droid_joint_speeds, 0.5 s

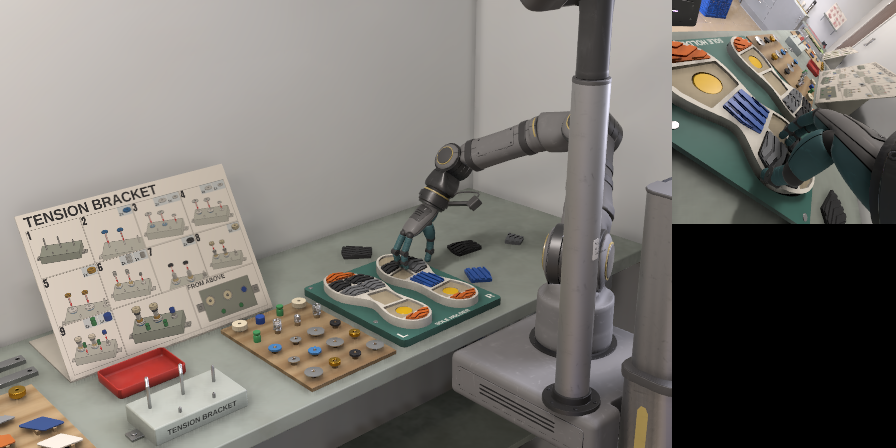R joints 65 49 66 101 -8 56 -90, 461 -3 44, 2 1 -100, 9 100 1, 47, tips 13 10 105, 17 69 105, 3 68 105. Torso joints 510. Base. Camera -843 1229 844, 73 -57 -37, -63 -78 -4

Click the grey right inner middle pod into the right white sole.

[-0.11, -0.23, -0.04, -0.05, -0.07, 0.12, 0.18, 0.42, 0.000, 0.000, 0.000, 0.000, 0.000, 0.000, 0.000, 0.000, 0.000, 0.000, 0.000, 0.000, 0.000]
